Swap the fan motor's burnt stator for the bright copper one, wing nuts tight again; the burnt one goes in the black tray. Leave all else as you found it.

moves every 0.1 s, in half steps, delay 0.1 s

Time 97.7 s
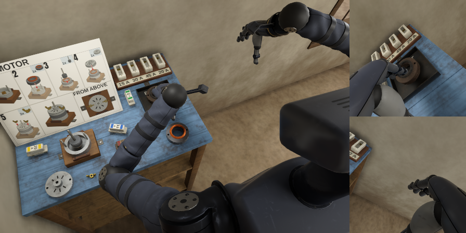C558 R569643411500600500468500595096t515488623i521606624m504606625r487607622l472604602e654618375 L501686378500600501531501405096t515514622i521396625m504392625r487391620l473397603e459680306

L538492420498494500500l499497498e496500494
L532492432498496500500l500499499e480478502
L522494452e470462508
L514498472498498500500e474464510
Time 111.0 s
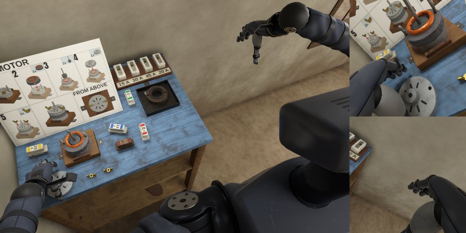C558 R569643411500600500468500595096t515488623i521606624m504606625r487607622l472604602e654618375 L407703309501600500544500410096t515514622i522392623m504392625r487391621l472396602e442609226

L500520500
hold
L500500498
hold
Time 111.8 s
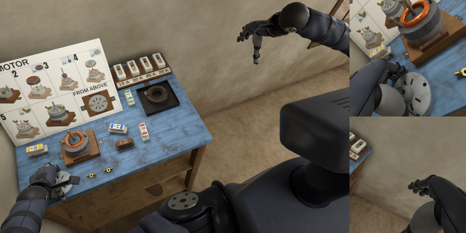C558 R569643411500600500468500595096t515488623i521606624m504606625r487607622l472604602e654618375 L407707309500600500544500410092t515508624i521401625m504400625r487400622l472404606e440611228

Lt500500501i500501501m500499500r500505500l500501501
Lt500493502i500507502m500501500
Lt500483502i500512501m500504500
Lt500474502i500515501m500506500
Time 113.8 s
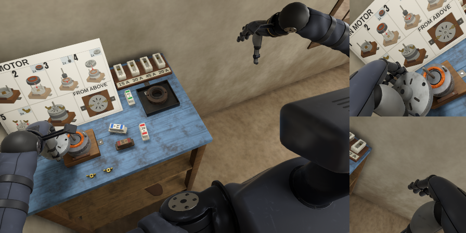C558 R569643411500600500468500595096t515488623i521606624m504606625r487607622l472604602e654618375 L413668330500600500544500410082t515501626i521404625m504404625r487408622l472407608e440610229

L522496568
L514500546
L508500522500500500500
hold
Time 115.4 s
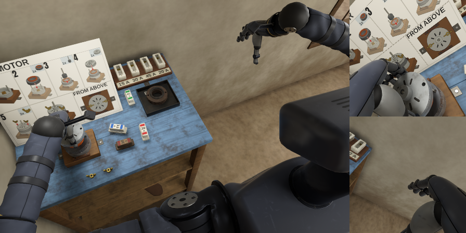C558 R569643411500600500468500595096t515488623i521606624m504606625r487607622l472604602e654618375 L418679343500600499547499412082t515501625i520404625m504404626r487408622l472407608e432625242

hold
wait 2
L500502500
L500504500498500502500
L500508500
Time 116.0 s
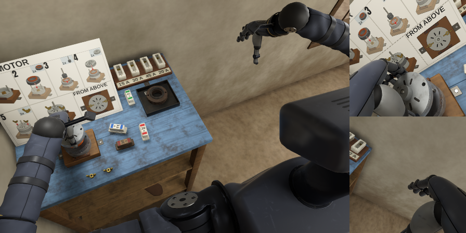C558 R569643411500600500468500595096t515488623i521606624m504606625r487607622l472604602e654618375 L418679343500600500547500412082t515501625i520404625m504404626r487408622l472407608e432625241

L500508500
L500510500
L500510500
L500510500
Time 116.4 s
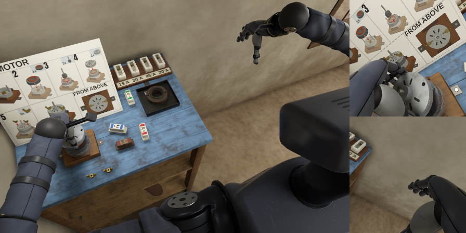C558 R569643411500600500468500595096t515488623i521606624m504606625r487607622l472604602e654618375 L418681343499600499547499412082t515502625i520404625m504404626r487408622l472407608e432625242

L500510498
L500510498
L500508500
L500508500t500480501i499516501m501507500
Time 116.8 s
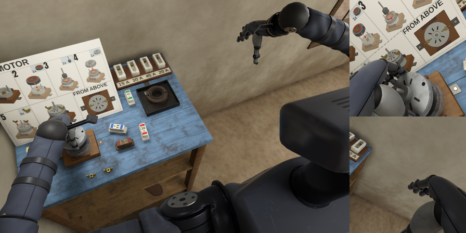C558 R569643411500600500468500595096t515488623i521606624m504606625r487607622l472604602e654618375 L418684343499600499547499412082t516502625i520404625m504405626r487408622l472407608e432626242

L500510500
L500510500
L500510500
L502510500
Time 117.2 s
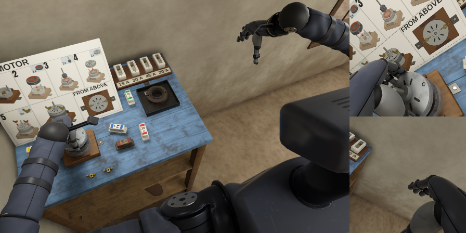C558 R569643411500600500468500595096t515488623i521606624m504606625r487607622l472604602e654618375 L418686343499600499547499412082t516502625i521404625m504405626r487408622l472407608e432626242

L502510500
L500510500
L500508498
L500508498
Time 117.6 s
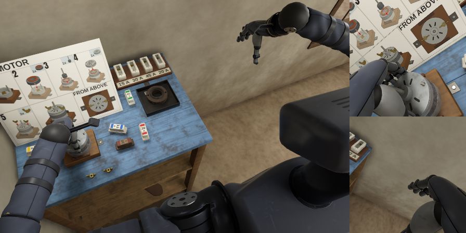C558 R569643411500600500468500595096t515488623i521606624m504606625r487607622l472604602e654618375 L418688343499600499547500412082t515502625i521405625m504405626r487408622l472407608e432627243

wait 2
Lt499485501i499512501m501505500
Lt500495501i500504501m500502500
L500504498t500501500i500499500m500499500r500499500l500499500
L500500498t500502500i500498500m500498500r500497500
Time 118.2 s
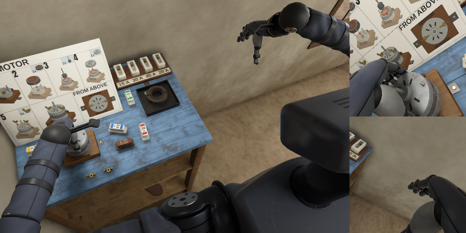C558 R569643411500600500468500595096t515488623i521606624m504606625r487607622l472604602e654618375 L418688343498600499547500412084t515503625i521404626m504404625r487409622l472407608e432626243

L500484500t500502500i500497500m500497500r500496500l500498499
L500460500t500503499i500496500m500496500r500495500l500496498
L502430498t500508497i500492498m500490499r500486499l500489494
L504414492500504500500t500506498l500489494
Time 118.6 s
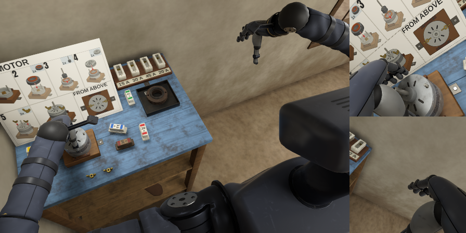C558 R569643411500600500468500595096t515488623i521606624m504606625r487607622l472604602e654618375 L418683343499600499547499412092t515507624i521399625m504400625r487403622l472403606e432626242

L516422472500512500500t500505499l500493496
L528444446500520500500l500498499e530432442
L538472428500528498500e544424428
L542492422502530498500e552432426
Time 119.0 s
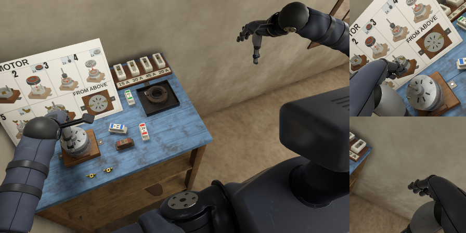C558 R569643411500600500468500595096t515488623i521606624m504606625r487607622l472604602e654618375 L422669335498600499537500407096t515513623i521394623m504393624r487392621l472394601e435617235

L540506424502528498500
L536510432500526498500
L528512448500522498500
L518510464500514498500
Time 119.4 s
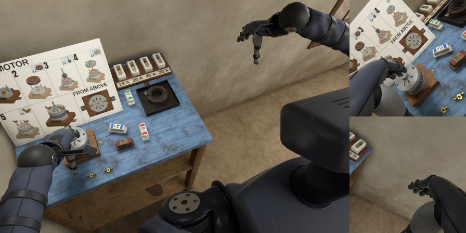C558 R569643411500600500468500595096t515488623i521606624m504606625r487607622l472604602e654618375 L430669320499600500517500401096t515513623i521394623m504393624r487392621l472394601e446605221

L508508482500506498500
hold
hold
hold
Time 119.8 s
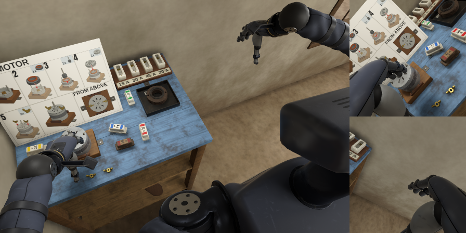C558 R569643411500600500468500595096t515488623i521606624m504606625r487607622l472604602e654618375 L432671317500600501513501401096t515513623i521394623m504393624r487392621l472394601e450604217

hold
Lr500502501
Li501500501m501500501r500522502l501508504
Li502500501m502501501r501554487l503534507
Lt500499500r503562457l507561487
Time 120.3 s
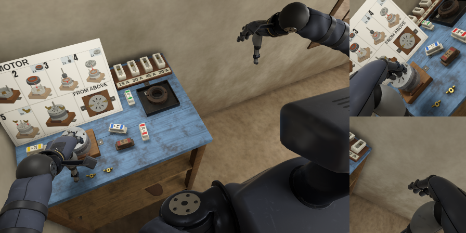C558 R569643411500600500468500595096t515488623i521606624m504606625r487607622l472604602e654618375 L432671317500600500513500401096t515513623i521393624m504392625r487399622l472396603e449604217

Li502501500r503539448l506555458
Li501500500r502512466l507526454
Ll500502475
Lr500500498l499498493
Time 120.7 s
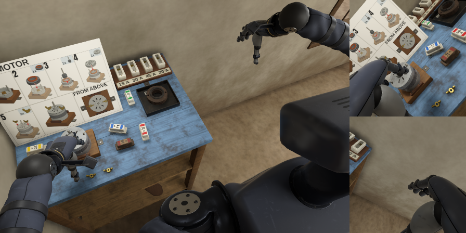C558 R569643411500600500468500595096t515488623i521606624m504606625r487607622l472604602e654618375 L432671317500600500513500401096t515512623i523397625m506393625r490460572l480462568e449604217

Lr500499496l500500497
hold
Lt500492502i500503501m501504500
L502512500t500483502i500512501m501512500r500500499
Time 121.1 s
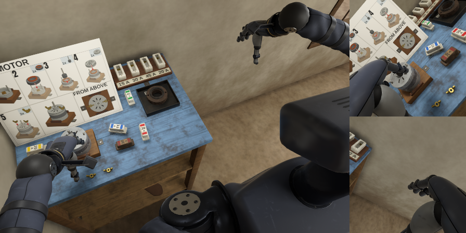C558 R569643411500600500468500595096t515488623i521606624m504606625r487607622l472604602e654618375 L432671317500600500513500401096t515512623i523396625m506393625r490460567l479461560e449604217

L502528498m500512500
L500538500t499489500i500509499m500512500
L500542500t499491499i500508499m500512500
L500542500t500489500i500510500m500512500
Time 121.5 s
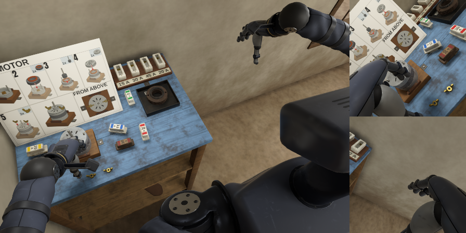C558 R569643411500600500468500595096t515488623i521606624m504606625r487607622l472604602e654618375 L432676317500600500513500401072t515495625i523409626m506407625r490460566l479461560e449604218

L500542498498502500500t500488500i500512500m500512500
L500540498t500490500i500512500m500512500
L500540500500500500500t500491500i500512500m500512500
L502542500t500501500i500501500m500501500
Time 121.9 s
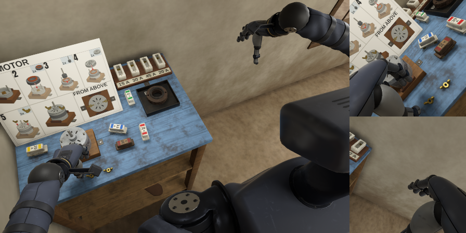C558 R569643411500600500468500595096t515488623i521606624m504606625r487607622l472604602e654618375 L432685317500600500512500401043t515481625i523423626m506423626r490460566l479461560e446605221

L500540500t501492498i500505499m500504498r500500498l500500499
L500538500t500496500i500505500m500505500r500500499l500499500
L500534500i500505500m500505500l500500501
L500522500i500501500m500500501r500500501l500500501
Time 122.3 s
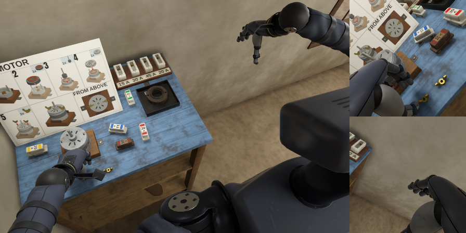C558 R569643411500600500468500595096t515488623i521606624m504606625r487607622l472604602e654618375 L432693317500600500512500401029t515475624i523430625m506430625r490460565l479461559e444607224

Lt501488497i500506498m500505498r500500499l500500498
Lt500499500i500501500m500501500r500500501l500500499
hold
L500500498r500500501l500500501
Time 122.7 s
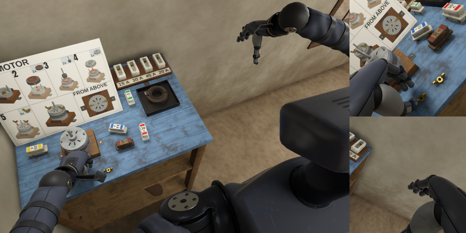C558 R569643411500600500468500595096t515488623i521606624m504606625r487607622l472604602e654618375 L432696317500600500512500401018t516468623i523435624m506434624r490460565l479461559e443608225

L500508498500494500500
L500520498500486500500
L502534500500484500500
L500546502500486500500
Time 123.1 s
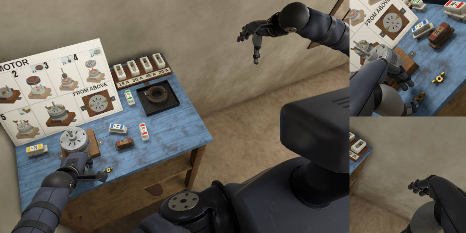C558 R569643411500600500468500595096t515488623i521606624m504606625r487607622l472604602e654618375 L432698316500600500517500401025t515473625i523433625m506433625r490460566l478461559e442608225

L500544502
L500534500
L502518498
hold
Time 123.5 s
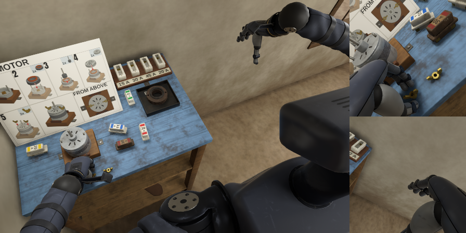C558 R569643411500600500468500595096t515488623i521606624m504606625r487607622l472604602e654618375 L432707317500600500523500403025t515473625i523433625m506433625r490460566l478461559e440614227

hold
hold
L498504500t501496500i500503500m500503500
L498504502t501494500i500505500m500505500
Lm500505500
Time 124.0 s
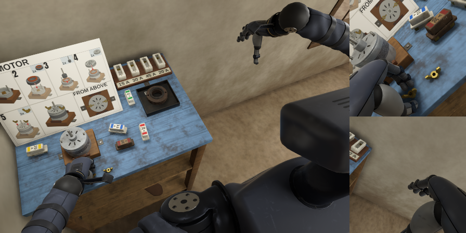C558 R569643411500600500468500595096t515488623i521606624m504606625r487607622l472604602e654618375 L432707317500600500523500403024t515473624i523434625m506434625r490460566l478461559e440614228

Lt500493500i500505500m500505500
Lt500493499i500505500m500505500
Lt500492499i500505500m500505500
Lt500491499i500505500m500505500
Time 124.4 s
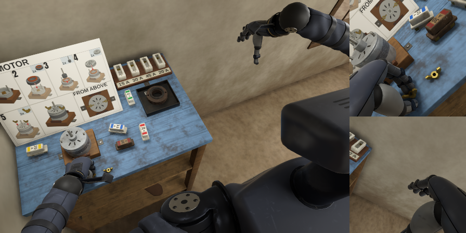C558 R569643410500600500468500595096t515488623i521606624m504606625r487607622l472604602e654618375 L432707317500600499523499403015t515470625i523440625m506440625r490460566l478461559e439614228

Li500505500m500505500
Lt501496499i500506500m500505500
Lt501493498i500502499m500502499
Lt501489497i499503498m499502498r500500498l501500498
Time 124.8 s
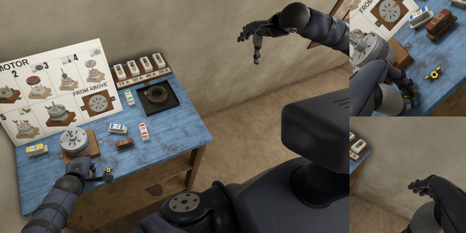C558 R569643410500600500468500595096t515488623i521606624m504606625r487607622l472604602e654618375 L432707317500600499523499403008t514468626i524445626m507445626r490460566l478461559e439614228

Lt501487496r500500497
Lt501487497i499503499m500503499r500500497l501500497
Li499504499r500500497
Lm500504498r500500497l500500498
